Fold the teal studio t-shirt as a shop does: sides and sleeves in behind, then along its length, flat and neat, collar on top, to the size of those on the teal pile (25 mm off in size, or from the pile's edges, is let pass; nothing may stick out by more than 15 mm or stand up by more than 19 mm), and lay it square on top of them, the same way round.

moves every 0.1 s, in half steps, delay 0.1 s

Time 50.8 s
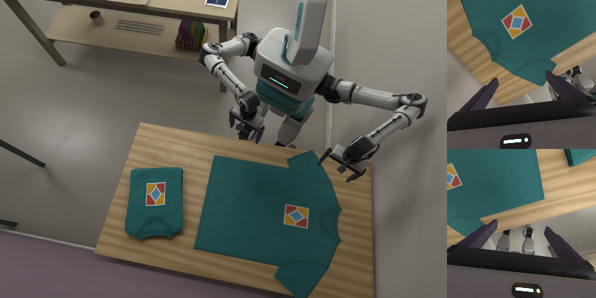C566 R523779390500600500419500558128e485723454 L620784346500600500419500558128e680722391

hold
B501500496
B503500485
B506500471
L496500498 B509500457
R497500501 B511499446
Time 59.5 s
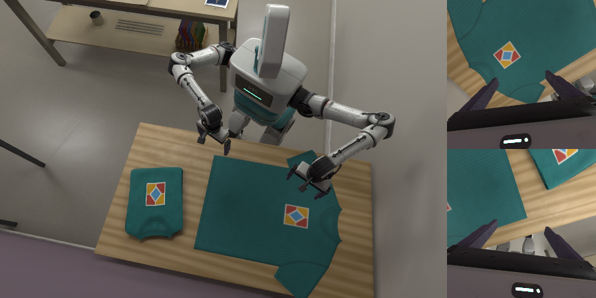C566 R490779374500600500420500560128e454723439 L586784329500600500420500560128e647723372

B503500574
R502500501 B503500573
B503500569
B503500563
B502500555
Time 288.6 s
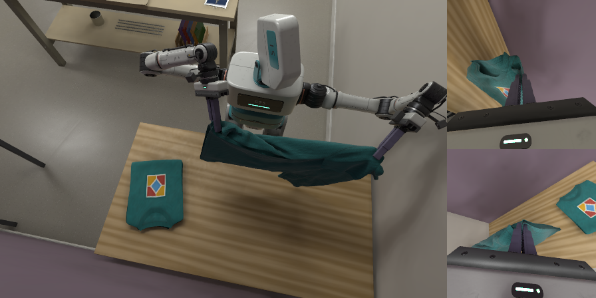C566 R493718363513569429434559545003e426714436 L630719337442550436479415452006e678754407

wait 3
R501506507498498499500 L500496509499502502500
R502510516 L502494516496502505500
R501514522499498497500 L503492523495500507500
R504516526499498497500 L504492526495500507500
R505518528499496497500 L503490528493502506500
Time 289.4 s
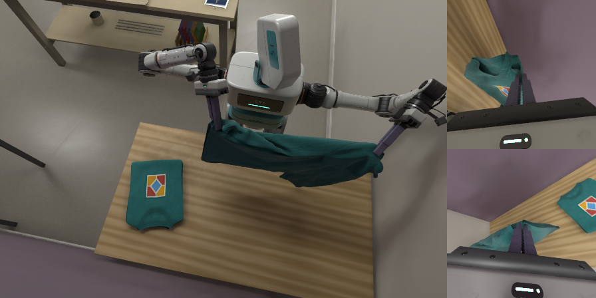C566 R493721367515568428434561544003e424716437 L630718341439546435482413455006e679756411

R505520533500496496500 L504488532492502508500
R504524537500496496500e484516526 L504486537492502509500
R506524537500496496500e484518528 L505486539492502509500
R505526539500494496500e483522525 L505486539492502509500
R505526539502494496500e483524523 L505486539492502509500e503520534
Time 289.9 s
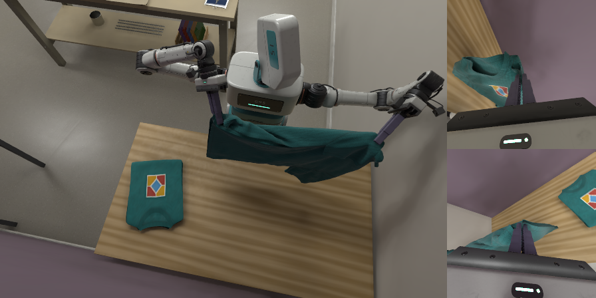C566 R495727376520566428435564540003e420721443 L631714350435536433488408462006e681759421

R505526539502496496500e485522524 L505486539492502509500e502522531
R507524538500496496500 L506488537492502509500e500522530
R506524535500496496500 L504488537492502509500
R503524534499496497500 L503488534492502509500
R502520529499496497500 L504490530492502508500
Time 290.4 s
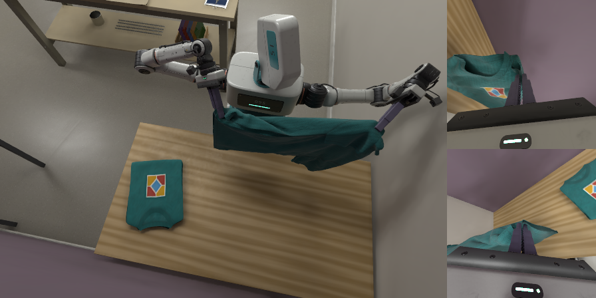C566 R496734387526565429436567537003e416727450 L632711361432525431495405470006e681765430

R504516526502496496500 L504490526493502506500
R504514521 L504492521495502507500
R501512518501498498500 L504494517496502505500
R500506511 L502496510
hold
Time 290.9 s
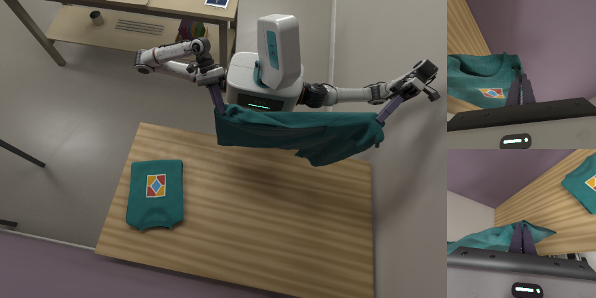C566 R497738393529564429436569536003e413732454 L633709367429518432499403475006e680768435

hold
hold
R500500500
R501502498 L499502497
R499510493 L498510490500498500500
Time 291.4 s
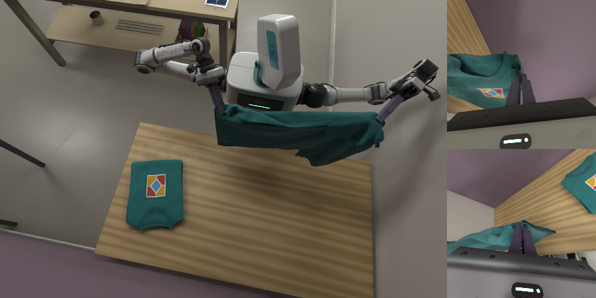C566 R497739393530564429436568536003e413732455 L633709367429518432499403475006e680768435

R497516486499500502500 L498516484
R495520481499502502500 L496522479503498499500
R495524476501502503500 L494528473503498497500
R494528473 L495532467503498497500
R493532471501502503500 L494534465503498497500
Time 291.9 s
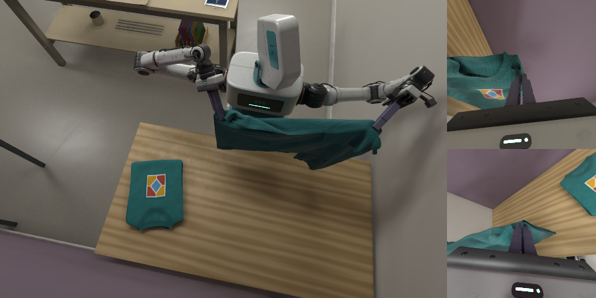C566 R496744388528565429436567537003e413734454 L632715361431520431498404473006e680770438

R495536467 L493538462503496497500
R494538465501504503500 L492544459504496495500
R493542462 L493548456506496496500
R492546457501502503500 L493550451506496496500e500504496
R491548455503504503500 L490554448504496495500e500502496
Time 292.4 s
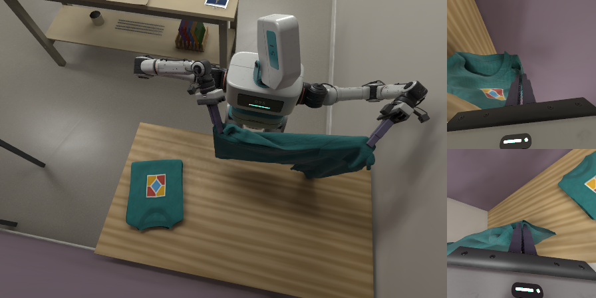C566 R495754379525566430435566539003e412737450 L630725351433525430496405470006e680770440

R489550454 L488556447504496495500
R488552451501504503500e498508484 L491560446507496494500
R489552450500504504500 L490562443507496494500
R490554448502504505500 L490564439507494494500
R489558445503504503500 L490566439507494494500
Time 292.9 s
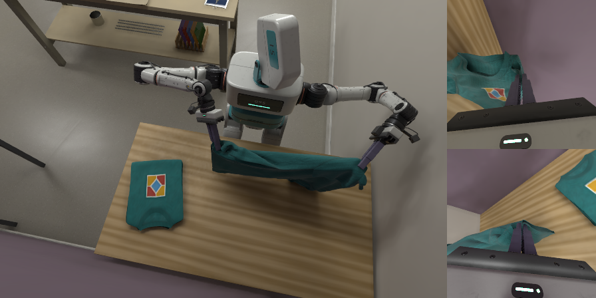C566 R492770364521569430434562542003e412739444 L627743334437534430491407463006e680769438

R485558443501504503500 L490568439507496494500
R486558442500504504500 L490570439507496494500
R486560442500506504500 L488570436507494494500
R488560442503506503500e509508460 L491570435507494494500
R486560442503504503500e513506460 L490570437507494494500
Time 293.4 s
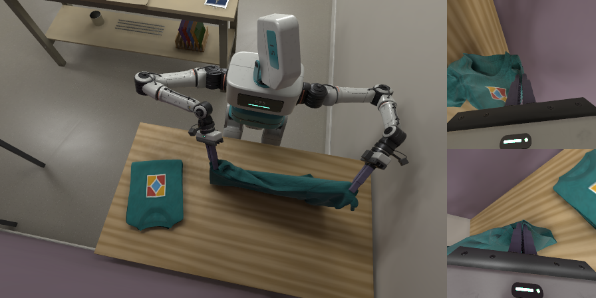C566 R489786349516571431434559546003e413743434 L623763316442542430488411457006e681764431

R487560440503504503500 L490570437504494495500
R486560442503504503500 L490570437503494497500
R486558442504502502500 L490570439505494498500
R487558444504502502500 L491570441506494496500
R486556446504504502500 L491568441504494495500
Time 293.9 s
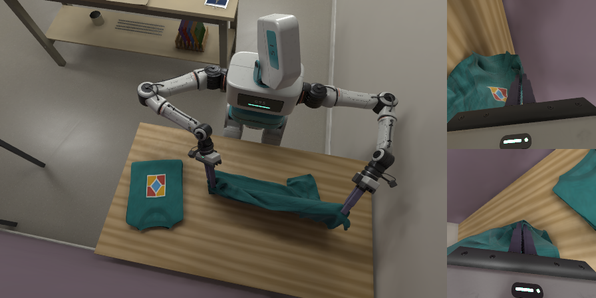C566 R485803332512574434434556550003e416747423 L620783298447547430487413452006e680760418

R486554446504504502500 L492564442503494497500
R486552446506502502500e521512461 L493564445503494497500
R487550449506502502500e520510465 L492560448504494495500
R488548453504502502500e521514466 L493558451
R489546456502502501500 L495556452503496497500
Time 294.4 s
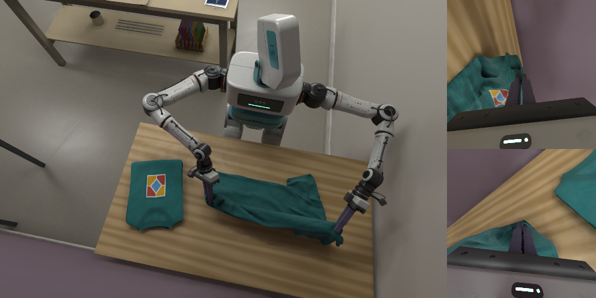C566 R482818318510577437434552554003e422751412 L617800283452552429486416448006e677760402

R490544458504502502500 L494554454505494498500
R489540460504502502500 L494548458503496497500e479502454
R490536463502502501500 L496544463503496497500e478500460
R492532468502502501500 L495540465503496497500
R493528471502502501500 L496538468
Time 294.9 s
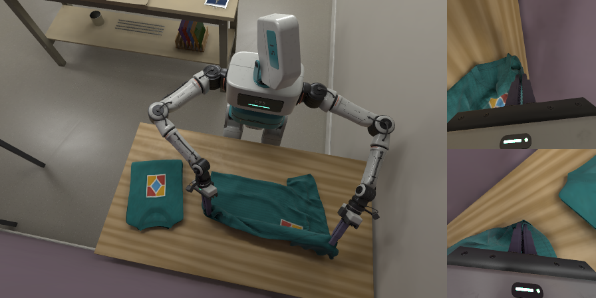C566 R480830307508579440434550557003e427756404 L616815271456555430486418444006e670761389

R494526473504502502500 L497532472501498498500
R494524478 L497528477503496499500
R495520482 L500526480
R496514485 L500520485501498498500
R497506492 L499510493
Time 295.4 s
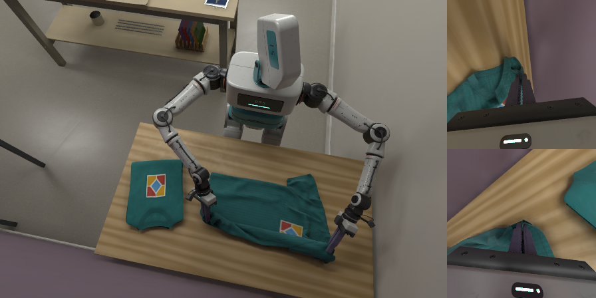C566 R478837301507580441434548558003e432760399 L615823264458557430486419443006e665764381

hold
L500498500
hold
hold
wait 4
L505510493
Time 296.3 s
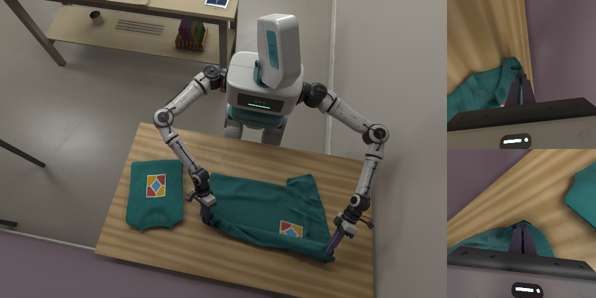C566 R478837300507580441435548558003e432761399 L614824263458557430486419443006e664765380

L510520487
L515530480
L516534479
L515530480
R498502499502502501527 L513524484500500500529
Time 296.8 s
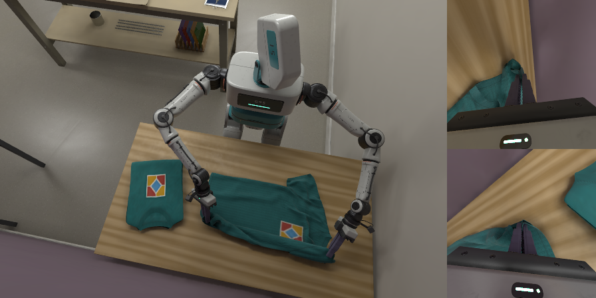C566 R478837300507580441435549558003e432761399 L617830259458557430486419443006e661769377

L510516487
R500500500499500502537 L507510490500498500534
hold
hold
hold
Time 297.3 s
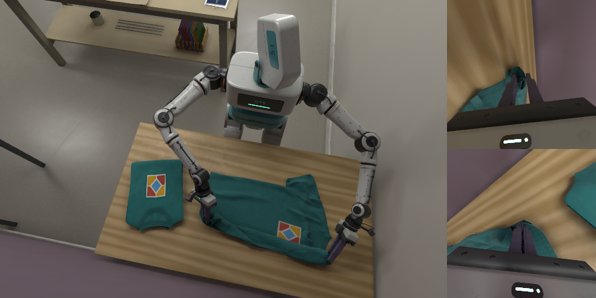C566 R478837300506580441434548558003e432761399 L619834257458557430486419442035e658773375

R500500500
hold
R500498500
R499492506
R499484513 L502500501
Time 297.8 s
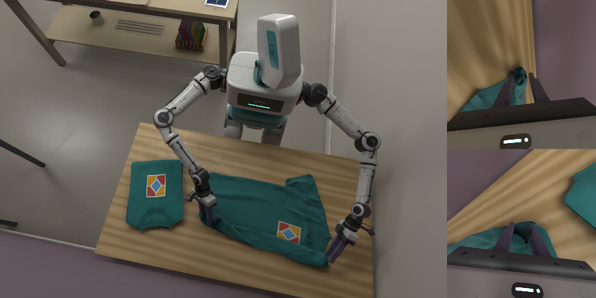C566 R478837300506580441434548558040e432761399 L619834257458557430486419442040e658773375

R498472519501494503500e491478511 L504494506
R497464523501490507503e487468514 L508486512500500500503
R497462527500488511500 L510480517
R495462526498486510505 L513478521
R498466525500484511500 L513480521
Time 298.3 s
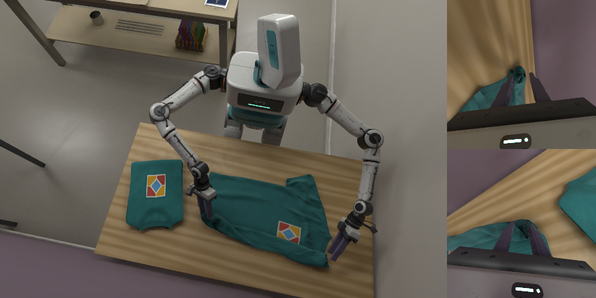C566 R477828306506581441427544553040e429755402 L621830260458557430486419442043e661771378

R499470523500484511506 L513476521
R502480520502480510500 L514474523
R503486519505476509500 L513476525501500498503
R505490519507474509500 L511478524503500497500
R505490519507472509500 L512480523508500497500
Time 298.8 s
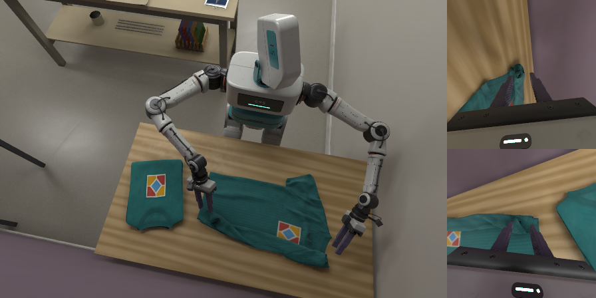C566 R477822312510582444415536538046e425751407 L625824266459558430486420442046e667767384

R505490519506470511500 L512482523513498495500
R505490519508470512503e501484503 L509482526516498494500
R506492520509470510500e501484503 L510482526517498492500e505474504
R506492520509468510504 L510484528519496491504
R504492521508468512500 L510482528520496489500
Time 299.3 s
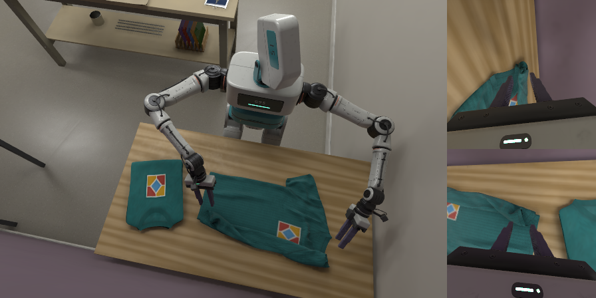C566 R479820317515587452405526516046e425747409 L627819273463568436483428433046e669761388

R505490519508468512500 L509484530522496490505
R505492519508468512500 L509484530522496490500
R505494519508468512500 L507484529520496489500
R503494519509468510500 L504484530519498491500
R503494519509468510503 L504484532521498492503
